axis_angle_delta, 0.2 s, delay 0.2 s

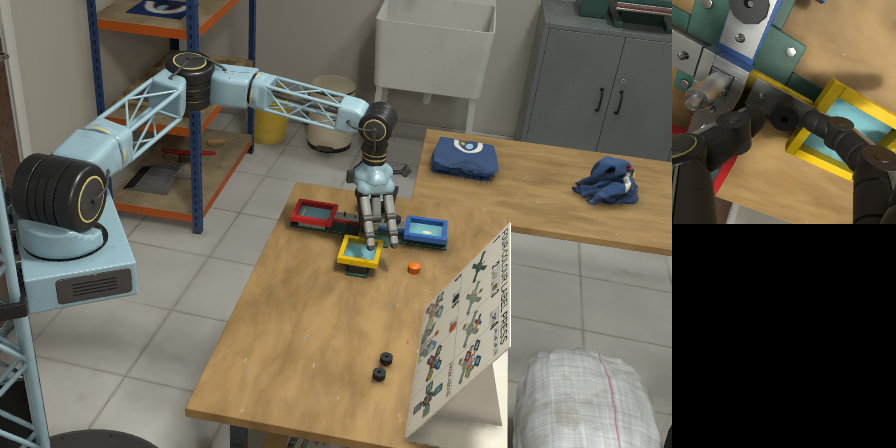R 796 124 78, 1 3 -100, -14 -99 -3, 33, tips 0 -29 176, 30 124 157, 0 27 178, -30 125 157. Base. Camera -27 -1409 1117, 37 77 -52, 92 -39 7

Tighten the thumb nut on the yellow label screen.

position: 0.0 0.1 -0.3; rotation: 0.00 0.00 1.00 39.2; gripper: 3.3; thumb: 0.0 0.0 0.0; index: 0.0 0.0 -0.1; middle: 0.0 0.0 0.0; ring: 0.0 0.0 0.0
base: 0.0 0.0 0.0
